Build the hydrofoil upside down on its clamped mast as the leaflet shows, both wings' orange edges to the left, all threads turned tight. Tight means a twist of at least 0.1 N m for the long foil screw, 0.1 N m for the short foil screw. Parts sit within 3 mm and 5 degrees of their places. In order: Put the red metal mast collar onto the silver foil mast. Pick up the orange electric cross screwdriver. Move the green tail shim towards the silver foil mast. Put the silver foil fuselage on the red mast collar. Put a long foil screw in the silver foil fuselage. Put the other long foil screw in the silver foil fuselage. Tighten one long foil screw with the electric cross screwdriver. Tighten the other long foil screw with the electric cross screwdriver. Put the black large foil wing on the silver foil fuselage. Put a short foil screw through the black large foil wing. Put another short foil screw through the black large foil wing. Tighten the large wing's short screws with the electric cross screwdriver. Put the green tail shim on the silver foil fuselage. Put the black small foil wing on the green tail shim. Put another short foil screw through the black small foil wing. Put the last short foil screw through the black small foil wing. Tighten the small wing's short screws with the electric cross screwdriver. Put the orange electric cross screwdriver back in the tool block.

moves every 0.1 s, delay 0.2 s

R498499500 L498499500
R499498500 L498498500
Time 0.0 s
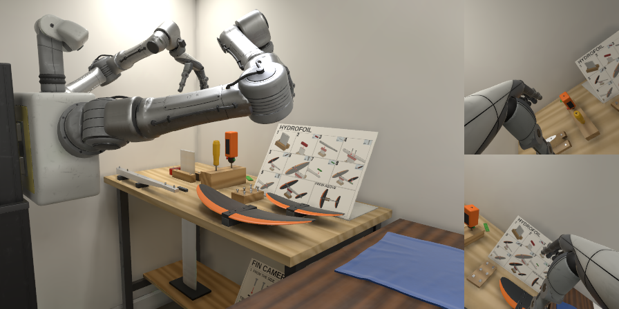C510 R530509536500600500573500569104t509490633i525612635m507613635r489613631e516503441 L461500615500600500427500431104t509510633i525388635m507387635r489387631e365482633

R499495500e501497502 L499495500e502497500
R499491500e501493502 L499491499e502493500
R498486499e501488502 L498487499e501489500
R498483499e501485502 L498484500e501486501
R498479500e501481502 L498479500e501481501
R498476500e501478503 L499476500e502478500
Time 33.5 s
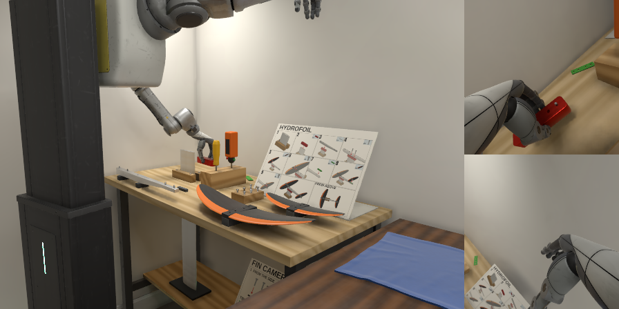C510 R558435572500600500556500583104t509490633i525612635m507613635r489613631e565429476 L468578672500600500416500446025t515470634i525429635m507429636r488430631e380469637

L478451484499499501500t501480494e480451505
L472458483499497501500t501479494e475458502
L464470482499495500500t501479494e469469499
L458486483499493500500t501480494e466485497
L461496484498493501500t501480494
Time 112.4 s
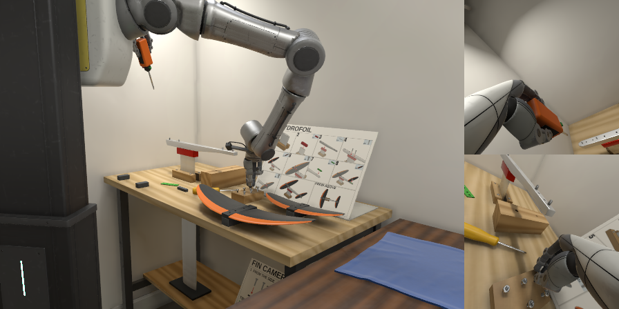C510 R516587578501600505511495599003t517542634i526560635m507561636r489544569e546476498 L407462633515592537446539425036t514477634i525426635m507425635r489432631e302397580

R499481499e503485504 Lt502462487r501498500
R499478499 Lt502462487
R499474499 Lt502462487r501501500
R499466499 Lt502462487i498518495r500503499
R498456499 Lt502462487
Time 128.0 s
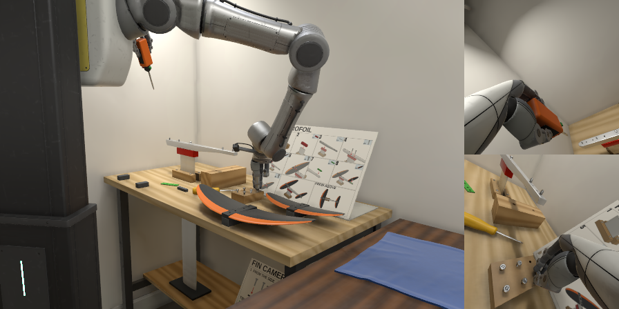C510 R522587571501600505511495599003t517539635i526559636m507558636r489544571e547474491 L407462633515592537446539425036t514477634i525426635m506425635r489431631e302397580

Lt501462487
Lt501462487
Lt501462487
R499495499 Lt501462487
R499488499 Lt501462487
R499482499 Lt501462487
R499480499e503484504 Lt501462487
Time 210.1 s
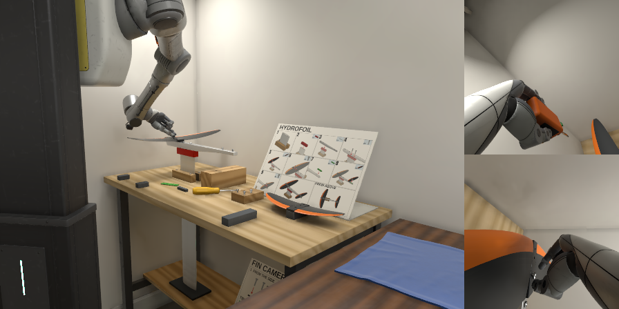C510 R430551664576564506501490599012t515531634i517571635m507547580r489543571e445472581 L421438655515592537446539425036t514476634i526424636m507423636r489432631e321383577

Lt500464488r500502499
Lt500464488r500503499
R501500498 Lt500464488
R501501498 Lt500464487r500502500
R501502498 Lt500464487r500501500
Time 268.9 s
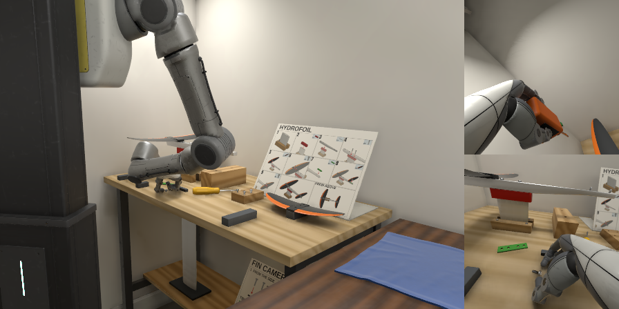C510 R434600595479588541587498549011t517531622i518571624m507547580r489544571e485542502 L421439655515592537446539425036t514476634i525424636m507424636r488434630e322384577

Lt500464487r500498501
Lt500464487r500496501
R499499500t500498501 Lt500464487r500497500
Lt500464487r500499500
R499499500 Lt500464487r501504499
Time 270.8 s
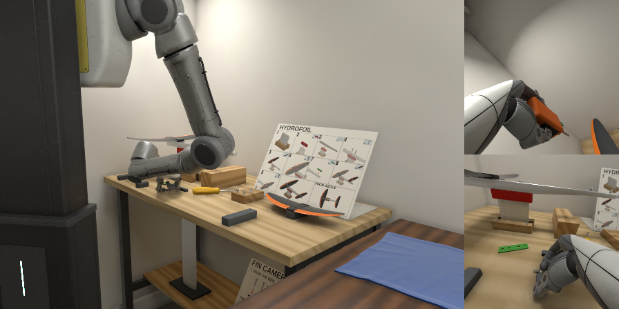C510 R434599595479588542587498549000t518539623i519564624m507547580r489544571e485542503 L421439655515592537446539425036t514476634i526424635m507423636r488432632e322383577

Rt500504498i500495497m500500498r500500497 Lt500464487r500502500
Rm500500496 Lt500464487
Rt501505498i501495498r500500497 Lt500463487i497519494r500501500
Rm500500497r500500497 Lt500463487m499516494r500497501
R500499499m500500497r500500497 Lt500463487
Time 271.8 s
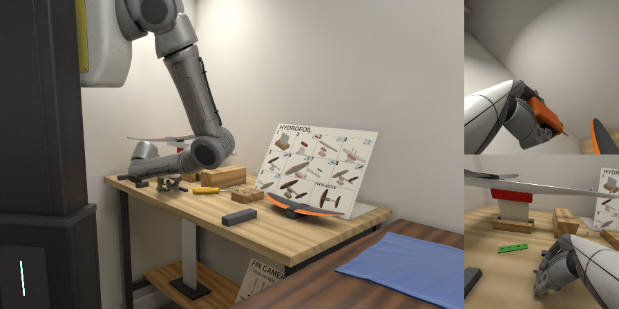C510 R434599595479588542587498549000t518541622i519561624m507547573r489544564e485542503 L421439655515592537446539425036t514476634i526424635m507423636r489431631e322383577

R500499499 Lt501463487
R500497499 Lt501463487
R500495499 Lt501463487
R499493499 Lt501463487r500501500
R499492499 Lt501463487
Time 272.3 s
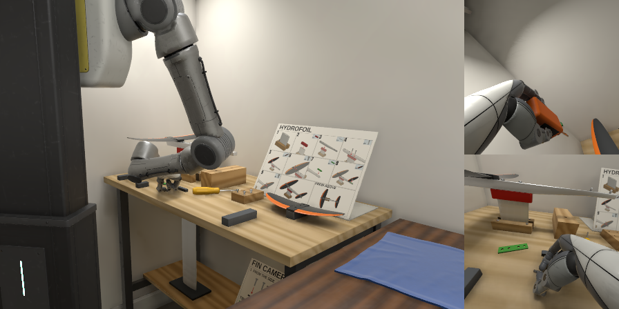C510 R434599595479588541587498549000t518541622i519561623m507548570r489546563e485542503 L421439655515592537446539425036t514476634i526424635m507424636r489432631e322383577

R499491499t500504499i500497499m500500501 Lt501463487
R500491499m500500502r500500501 Lt501463487
Rr500499502 Lt501463487r499500500
Rm500500502 Lt501463487
Lt501463487
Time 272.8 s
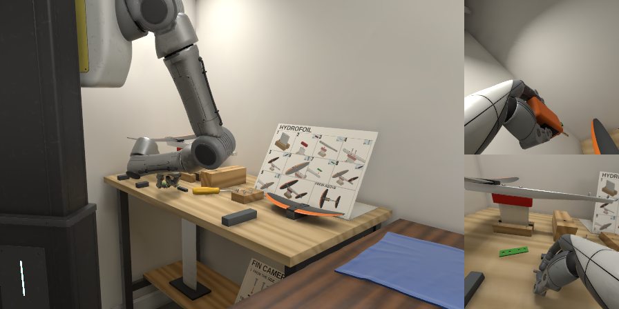C510 R434595595479588541587498549000t518541623i519561624m507548572r489545563e486541502 L421439655515592537446539425036t514476634i526424635m507424636r489432631e322383577

Lt501463487r501500500
Lt500464487r501501499
Lt500464487m500515494
R500498499 Lt501464487r500502499
R500493499 Lt501463487r500503499
R501487498 Lt501463487
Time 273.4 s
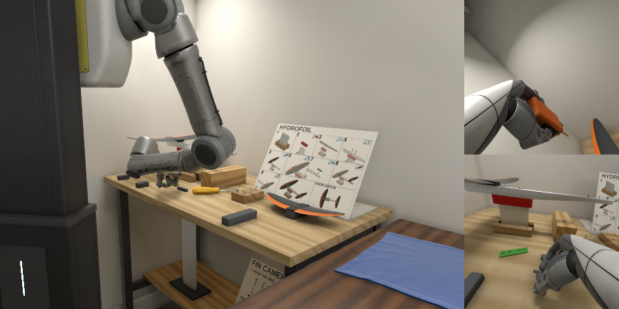C510 R434595595479588542587498549000t518541623i519561624m507548573r489545565e486541502 L421439655515592537446539425036t514476634i526425635m508424635r488432631e322383577

R503482496500499498500e508496503 Lt501463487
R505480495499497496500 Lt501463487r500500501
R507483495497494493500 Lt501463487r500499501
R508489494496492490500 Lt501463487r500498501
R509494493495490487500 Lt501463487r500496501
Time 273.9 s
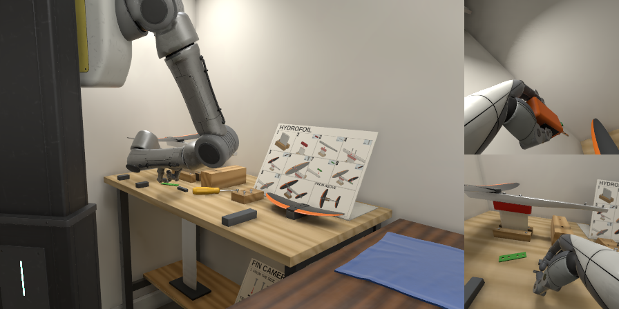C510 R436588594481590540586496551000t518541623i519561624m507547573r489545565e490540503 L421439655515592537446539425036t514476634i526425635m508423635r488434631e322383577

R509495493495490486500 Lt501463487r500497501
R510495494494489486500 Lt501463487r501500500
R509495494494489486500e514490513 Lt501464487r500503499
R510496493494489486500 Lt501464487r500502499
R510496493495489486500 Lt502463487
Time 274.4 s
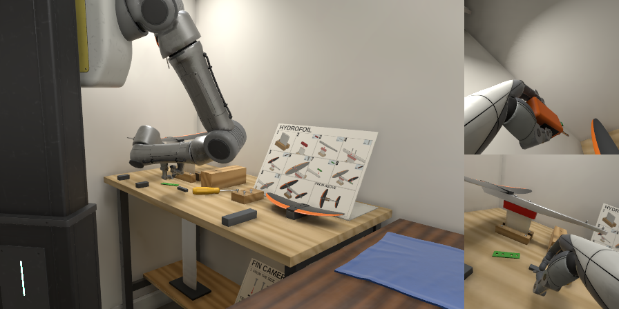C510 R441585591496595530573483567000t518541623i519561624m507548573r489545565e496536507 L421439655515592537446539425036t514476634i526425635m508423635r489431631e322383577

R510496493494489486500 Lt502463487
R509496493494489486500 Lt502463487
R509496493494489485500 Lt502463487
R509497493495489485500e511489512 Lt502463487
R510496493494489486500 Lt502463487
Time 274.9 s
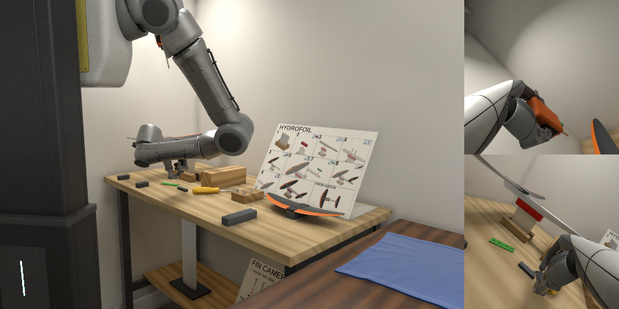C510 R447584587515597521552474581000t518541623i519561624m507548573r489545565e502531511 L421439655515592537446539425036t514476634i526425635m508423635r488432631e322383577

R510497492494489486500 Lt502463487
R509496492494489486500 Lt502463487
R510497492494489486500 Lt502463487
R512497493494489486500 Lt502463487
R515497492494489486500e514486509 Lt502463487
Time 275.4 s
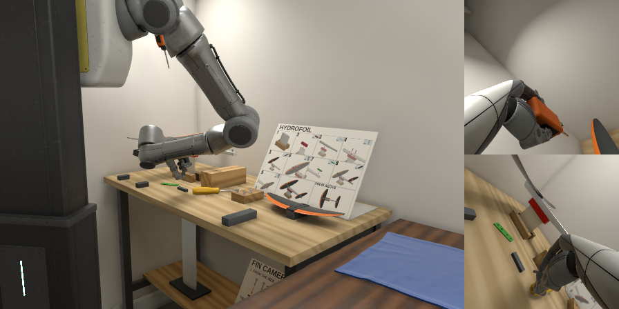C510 R453582584536592517528472592000t518541623i519561624m507548573r489545565e507526515 L421439655515592537446539425036t514476634i526425635m508423635r488432631e322383577

R520497491494489486500 Lt502463487
R525497492495489486500 Lt503463487
R531499491495489486500 Lt503463487
R536499491494489486500e525476499 Lt503463487
R542499490494490486500e528471497 Lt503463487
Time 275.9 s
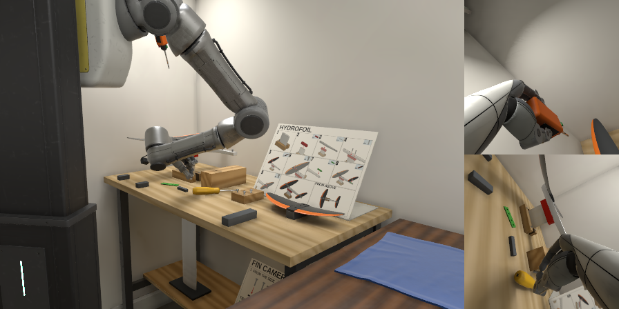C510 R464581580555582518502477597000t518541623i519561624m507548573r489545565e516518516 L421439655515592537446539425036t514476634i526425635m508423635r488432631e322383577

R547500491495490487500e529469494 Lt503463487
R549500491495491488500e529468490 Lt503463487
R550500490495491488500e526468490 Lt503463487
R548500490495491488500e523469490 Lt503463487
R547501490496491488500e520471490 Lt503463487
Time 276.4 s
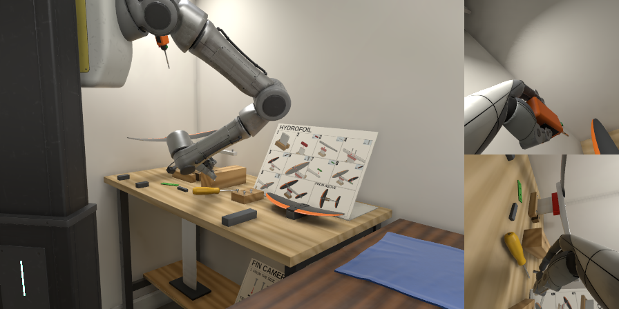C510 R488580576569569522480488597000t518541623i519561624m507548573r489545565e531503513 L421439655515592537446539425036t514476634i526425635m508423635r488432631e322383577

R539504492496492490500 Lt503463487
R531509494497494493500 Lt503463487
R518513496498497496500 Lt503463487
R507513498 Lt504463487
R500509499 Lt504463487
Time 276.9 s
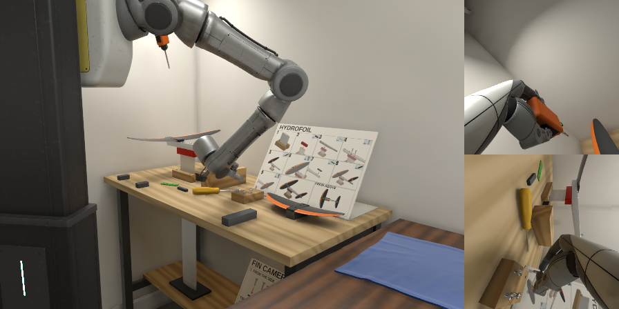C510 R509583573577558528466499594000t518541623i519561624m507548573r489545565e537494508 L421439655515592537446539425036t514476634i526425635m508423635r488432631e321383577

R499503499500500500500 Lt504463487
Lt504463487
R499499499 Lt504463487
Lt504463487
Lt504463487
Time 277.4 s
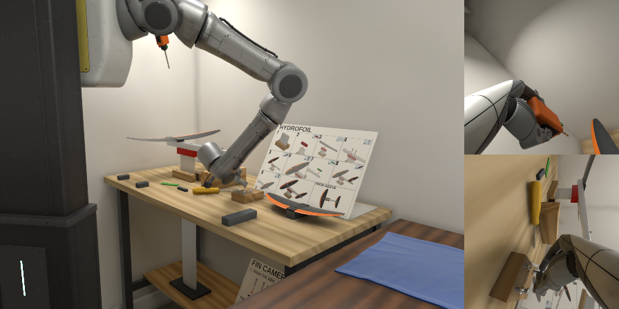C510 R510586573577557528466500594000t518541623i519561624m507548573r489545565e536495508 L421439655515592537446539425036t514476634i526425635m508423635r488432631e321383577

Lt504463487
Lt504463487
Lt504463487
Lt504463487
Lt504463487
R499500498 Lt505463487
R498502498 Lt505463487m498516494
R498503498 Lt505463487
R499502498 Lt505463487
Lt505463487
Lt505463487
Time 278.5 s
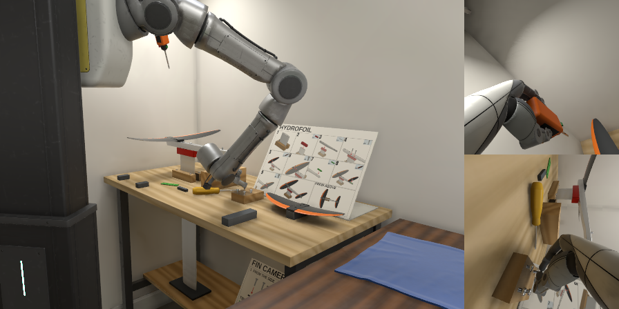C510 R510588573577557528466500594000t518541623i519561624m507548573r489545565e536496508 L421439655515592537446539425036t514476634i526425635m507424635r488432631e321383577

Lt505463487
Lt505463487
Lt505463487
Lt505463487
Lt505463487
Lt505463487
R498499500 Lt505463486
Lt505463486
R498500500 Lt505463487r500500501
R499500499 Lt505463487
R499500499 Lt505463487r500498501
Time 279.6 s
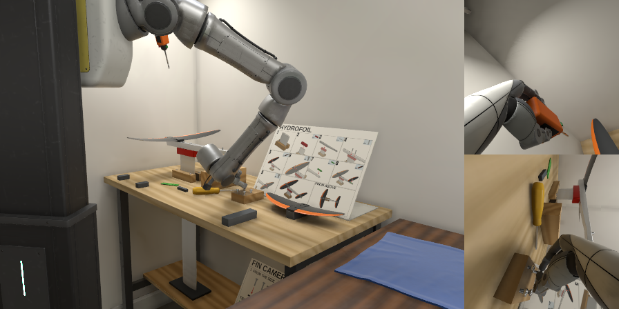C510 R510588573577557528466500594000t518541623i519561624m507548573r489545565e536497508 L421439655515592537446539425036t514476634i526424635m507423635r488432631e321383577

R499500499 Lt505463487r500496501
Lt505463487r500497500
R499500499 Lt505463487i498519495
R499501499 Lt505463487r500503499
R499501499 Lt505463487r500505499
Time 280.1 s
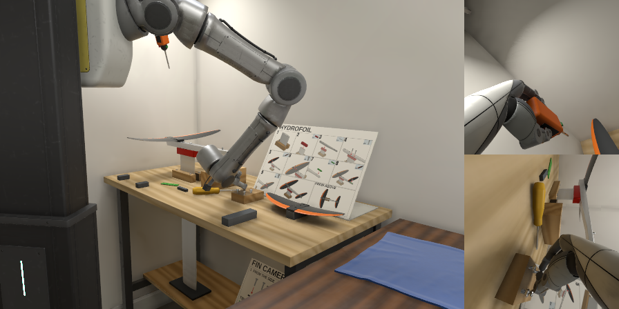C510 R510589573577557528466500594000t518541623i519561624m507548573r489545565e536497508 L421439655515592537446539425036t514476634i526424635m507423635r488430632e321383577

R499500499 Lt505463486
R499500499 Lt506463486r500499500
R499501499 Lt506463486r500495501
Lt506463487i497519494
Lt506463487r500501500
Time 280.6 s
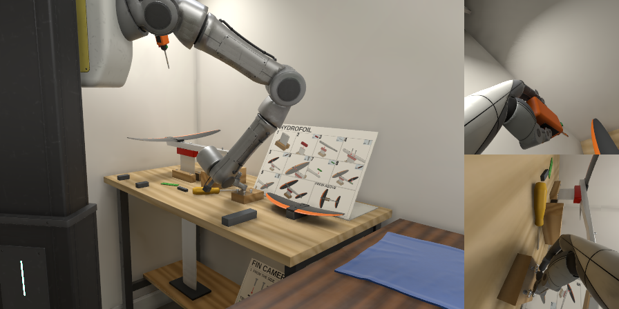C510 R510590573577557528466500594000t518541623i519561624m507548573r489545565e535497508 L421439655515592537446539425036t514476634i527424636m507423635r488432631e321383577

Lt504464487r501506498
Lt505463487r500504499
Lt505463487i497520494r500499500
Lt505463487
Lt505463487
Ri500498499 Lt505463487r500501500
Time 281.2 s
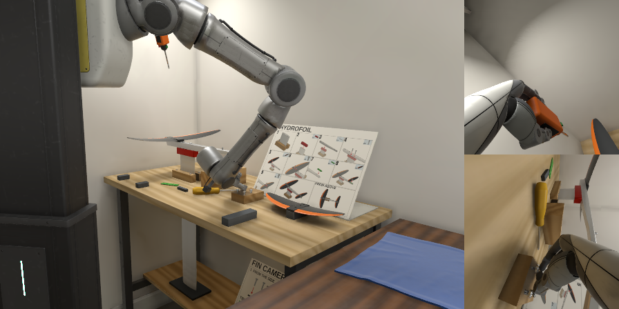C510 R510590573577557528466500594000t518541623i519561624m507548573r489545565e535498508 L421439655515592537446539425036t514476634i525424636m507423635r488432631e321383577

Rt500501500i500499500 Lt505463487
Rt500499500i500501500 Lt505463487
Lt505463487r500498500
Rt500498500i500501500 Lt505463487
Rt499495500i499504500m500500502r500499503 Lt505463487r500499500
Rt499492500i499507500r500499505 Lt505463487r500502500
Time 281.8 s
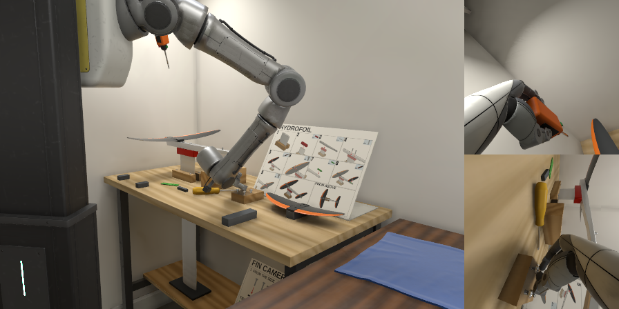C510 R510590573577557528466500594000t518541623i519562624m507548573r489545565e535498508 L421439655515592537446539425036t514476634i525424636m507423635r488432631e321383577

Ri499505500m500500502r500499505 Lt505463487
Rm500500502 Lt505463487r501500500
Rt500499500m500500502r500500502 Lt505463487r500497501
Rm500500502 Lt505463487
Rm500500502 Lt505463487r500499500
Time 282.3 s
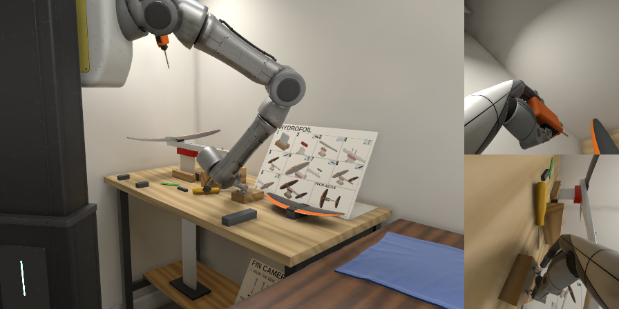C510 R510590573577557528466500594009t517533623i518569624m507547576r489543570e535498508 L421439655515592537446539425036t514476634i525424636m507423635r488432631e321383577

Rm500500502 Lt505463487
Rm499500502 Lt505463487
Rm499500502 Lt505463487i498520494r500501500
R499496499 Lt505463487
R499491499m500500501e502495504 Lt505463487
R498484499e505490503 Lt505463487r500499500
R497478498e506488501 Lt505463487
R496475496e507487498 Lt505463487
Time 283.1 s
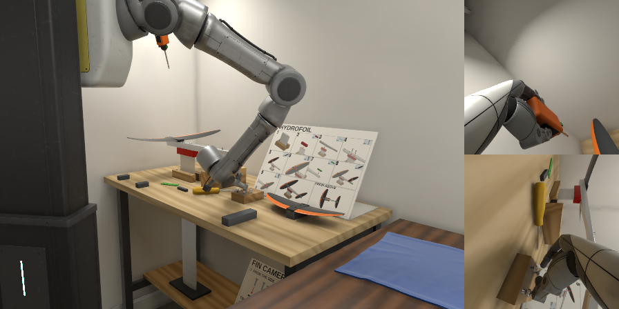C510 R510588573577557528466500594009t517533623i518569624m506547580r489543571e536496509 L421439655515592537446539425036t514476634i526424636m507423635r488432631e321384577

R495476495e506488499 Lt505463487r500501500
R497484496 Lt505463487
R498493498 Lt505463487
Lt505463487r500499500
Lt505463487r500498500
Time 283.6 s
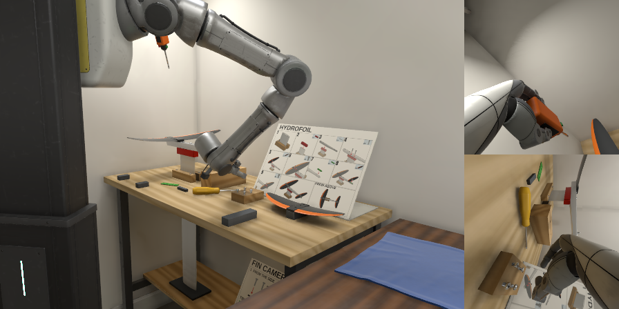C510 R508578571577558528466500594009t517533623i518569624m507547580r489543571e539491508 L421439655515592537446539425036t514476634i526424636m507423635r488432631e321383577

Lt505463487r500499500
Lt505463487r500501500
R499498499 Lt505463487r500503500
Lt505463487r500501500
Ri500500501 Lt505463487r500498501
Rt499495505i500508507m500500509 Lt505463487r500495501
Rt496481512i500522512m499508530 Lt505463487r500497501
R499499499t493466511i505531510m498537549 Lt505463486r501500500
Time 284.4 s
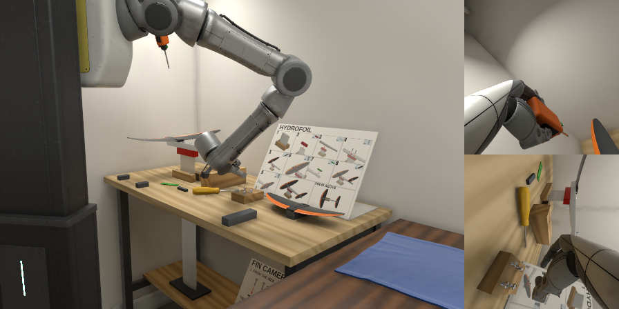C510 R508578571577557528466500594009t517533623i518570625m507547580r489543571e539491508 L421439655515592537446539425036t514476634i526424636m507423635r488431632e321383577

Rt494466504i505528503m500559542 Lt504463487r501506498
Ri505516499m501555521 Lt505463486i498519494r500504498
Rt498489497i504510498m501527503 Lt505463487r500502499
Rm501511500 Lt505463487i497520494
Lt505463487
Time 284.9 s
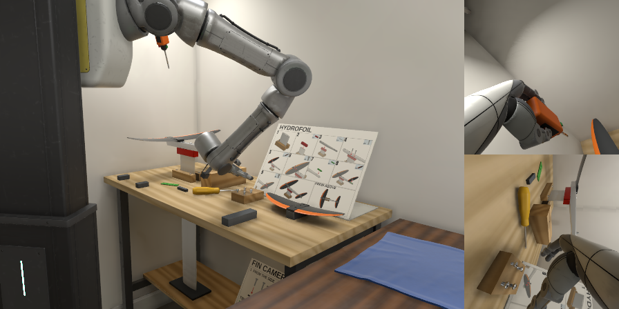C510 R508578571577557528466500594101t509492634i524610636m506609635r489543571e539491508 L421439655515592537446539425036t514476634i526424635m507423635r488432631e321383577

R499498499t501504501i500498501m500498500 Lt505463487
R496488496t501507501i500494501m500492500 Lt505463487i498520494
R492475493t502510501i500490501m500490500 Lt505463487
R487459488t502510500i500492499m500490500 Lt505463487
R483446485t502510500m500490500e509479495 Lt505463487
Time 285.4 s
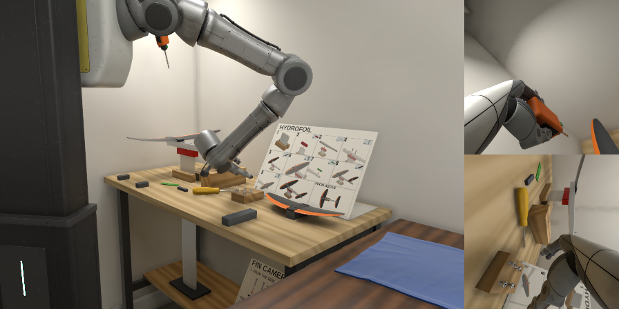C510 R507574570577558528466500594091t510497634i525605637m507604636r489543571e540489506 L422439655515592537446539425036t514476634i526424635m507423635r488432631e321383577

R481438483t502510500i500496499m500489500e509476497 Lt505463487
R481436484t502510500i500493500m500489500e508477498 Lt505463487
R499445495498502507500t502511500i500490500m500489500 Lt505463487
R521459510495504517500t502510500i500490500m500490500 Lt505463487
R537482521494505525500t502509500i500490500m500490500 Lt505463487
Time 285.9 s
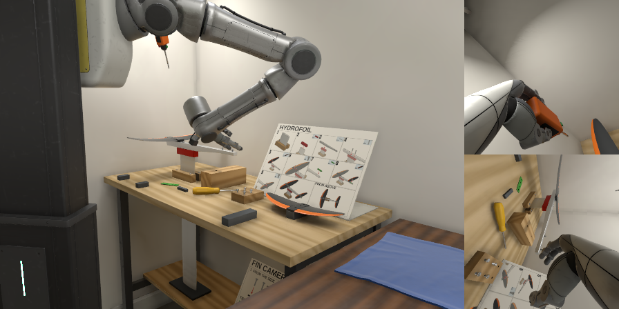C510 R500545564575561527466500594060t513514634i525593635m506587636r489543571e545475503 L421439655515592537446539425036t514476634i526424635m507423635r488432631e321384577

R540504524494506530500t501509500i500490500m500490500 Lt505463487
R532530517495507533500t501509500i500489500m500489500 Lt505463487
R519549509495507534500t501509500i500489500m500494500 Lt505463487
R510560502496507533500t500502500i500490500m500496500e499521498 Lt505463487r500499501
R506560501497506531500t500502500i500495500e498533499 Lt505463487
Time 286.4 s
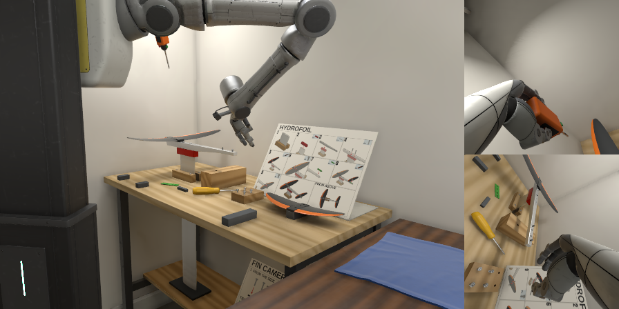C510 R515554572537592512478496597029t515528634i525576636m506571636r489543571e549453492 L421439655515592537446539425036t514476634i526424635m507423635r488432631e321384577

R505550499497505526500i500499500m500498500 Lt505463486
R504537498497503519500t501512497i500496498m500494497r500500498 Lt505463486r500497501
R502520498499502511500t500501500i500498500m500500499r500500501 Lt505463486
Rt500502500i500499500m500499500r500500501 Lt505463486
Rt500508498i499495499m500496499r500501498 Lt505463486r500500499
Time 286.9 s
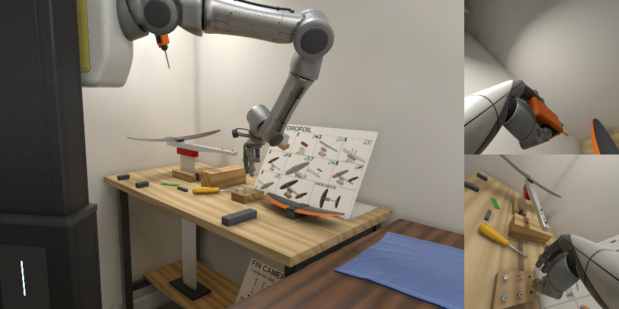C510 R516576573501600505487495599016t516535633i525569634m506566634r489543570e549465490 L422439655515592537446539425036t514476634i526424635m507423635r488430632e321383577

Rt500498501i500501500m500502501r500500499 Lt505463486
Rr500500501 Lt505463486r500503499
Ri501503501 Lt505463486r500504499
R499500498r500500501 Lt505463486
R495504498 Lt505463487r500500501
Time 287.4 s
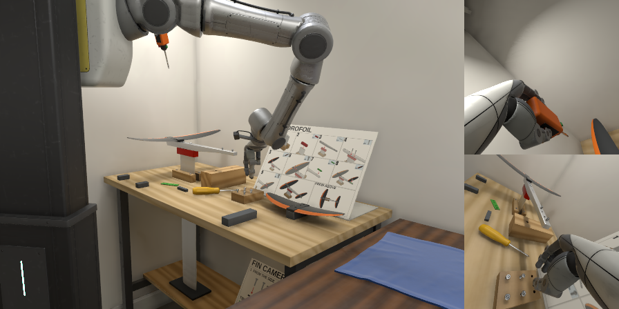C510 R516577573499600506487494599021t516532634i525569635m507569635r489544571e548468488 L421439655515592537446539425036t514476634i526424635m507423635r488431632e321383577

R489511498 Lt505463487r500498501
R485518498 Lt505463487r500496501
R486522498 Lt505463486
R490521499 Lt505463486r500499500
R495517499 Lt504463487r501506498
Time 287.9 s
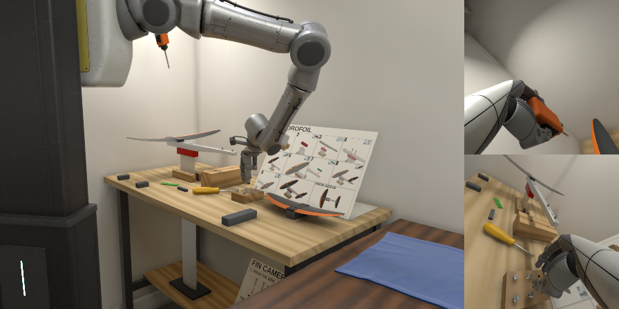C510 R511584572499600506487494599022t515532634i526569635m507570635r489544572e547475489 L421439655515592537446539425036t514476634i526424635m507423635r488429632e321383577

R498510499 Lt504463487
Lt505463486r500503499
Lt505463486r500499500
Lt505463487
Lt505463487
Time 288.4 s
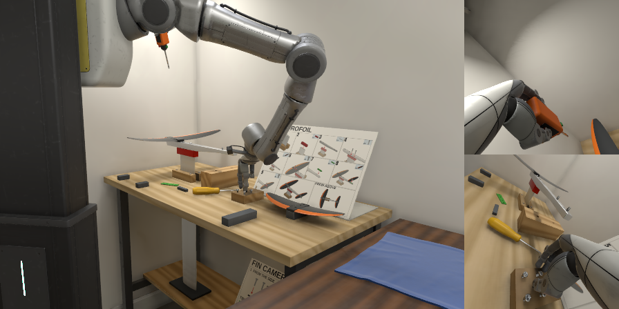C510 R510589572499600506487494599021t515532634i526569635m507570635r489544572e545480489 L421439655515592537446539425036t514476634i526424635m507423635r488431631e321383577

Lt505463486r500501500
Rt500502500i500499500m500499500 Lt505463486r500502500
Rt501505500i500496500m500495500 Lt505463486r500501500
Rt501506500i500495500 Lt505463487r500499500
Rt501505500i500495500m500495500 Lt505463487r500497501
Rt501505500i500495500m500495500 Lt505463486r500499500
Rt501505500i500495500m500495500 Lt505463486r500501500
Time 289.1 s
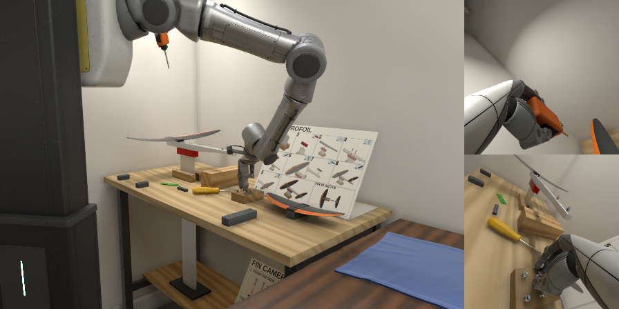C510 R510589572499600506487494599014t516536634i526566635m507566636r489544572e545480489 L421439655515592537446539425036t514476634i526424635m507423635r488431632e321383577

Rt501505500i500495500m500495500 Lt505463486r500501500
Rt501505500i500495500m500494500 Lt505463486
Rt500502499i499499499m500499499 Lt505463486r500498500
Rt500503499i499499499m500499499r500500499 Lt505463486
Rm500500499r500500498 Lt505463486r500499500
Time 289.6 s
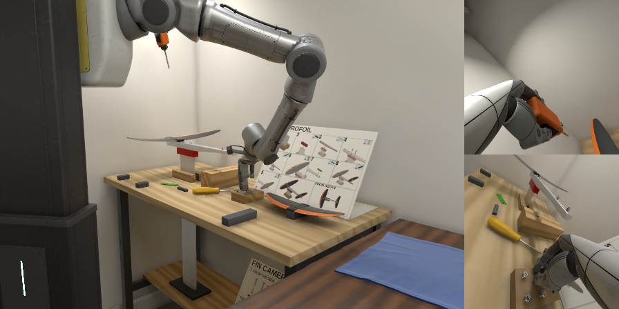C510 R510589572499600506487494599002t517540635i526559636m507559636r489544572e545480489 L421439655515592537446539425036t514476634i526424635m507423635r488431632e321383577

Rr500500498 Lt505463486r500502500
Rr500500498 Lt505463486r500503499
Lt505463486r500501500
Lt505463486r500498501
Lt506463487
Lt506463486
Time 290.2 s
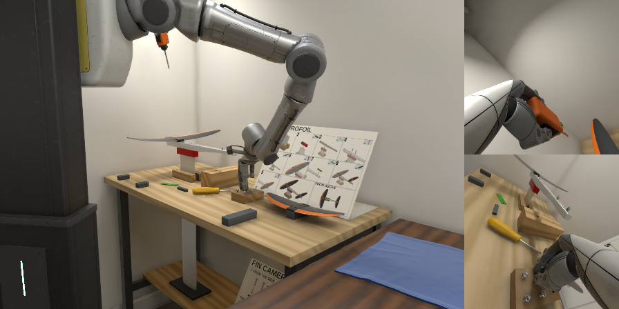C510 R510589572499600506487494599003t517541635i526560635m507560636r489544569e545480489 L421439655515592537446539425036t514476634i526424635m507423635r488431632e321383577

Lt506463486r500498500
R498499499 Lt506463486
Lt506463486r500499500
Lt506463486r500503499
Lt505463487r501506498
Lt505463486r500503499
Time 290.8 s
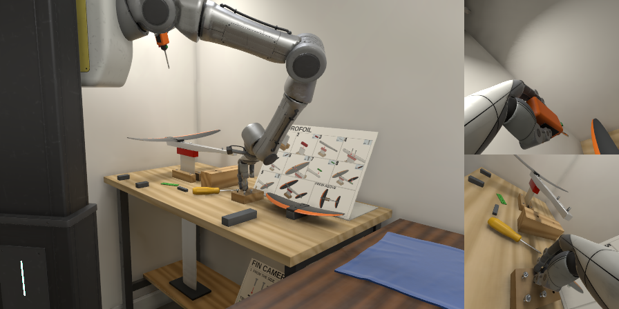C510 R510589572499600506487494599003t517541635i526560635m507560636r489544569e545480489 L421439655515592537446539425036t514476634i526424635m507423635r488429632e321383577

R499498499 Lt506463486r500499500
R499496499 Lt506463486
R499492499 Lt506463486
R499490499 Lt506463486r500501500
R499488499 Lt506463486r500502500
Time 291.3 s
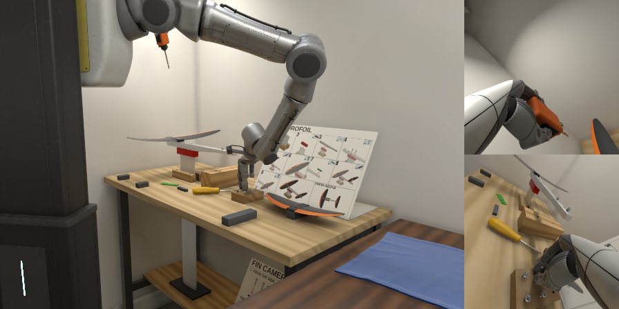C510 R510588572499600506487494599003t517541635i526560635m507560636r489544569e546479489 L421439655515592537446539425036t514476634i526424635m507423635r488431631e321383577

R499488499e503488507 Lt506463486r500501500
R499489499e503488507 Lt506463486r500498501
Re501495505 Lt506463487r500497501
Lt506463486
Lt506463486
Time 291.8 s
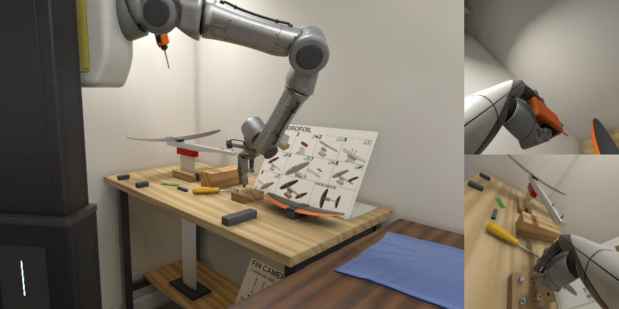C510 R510583572499600506488494599003t517541635i526560635m507560636r489544569e547474491 L421439655515592537446539425036t514476634i526424635m507423635r488431632e321383577

Lt506463486r500501500
Lt506463486
Lt506463486
R499494499 Lt506463486r500498500
R499482499 Lt506463486
R499468499 Lt506463486r500499500
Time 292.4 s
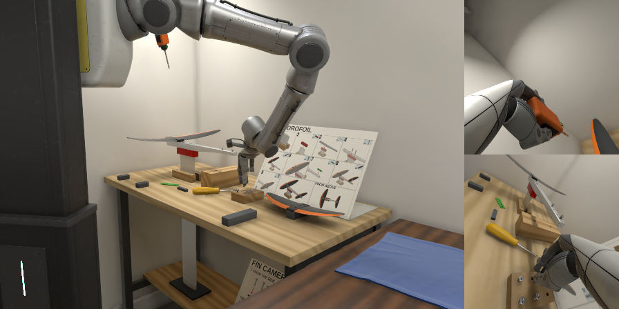C510 R510582572499600506487494599003t517541635i526560635m507560636r489544569e547474490 L421439655515592537446539425036t514476634i526424635m507423635r488430632e321383577

R499454499 Lt505463487r501505498
R498444500 Lt505463487r501506498
R497437502 Lt506463486r500503499
R492437508 Lt506463486r500499500
R483443520 Lt506463486r500498501
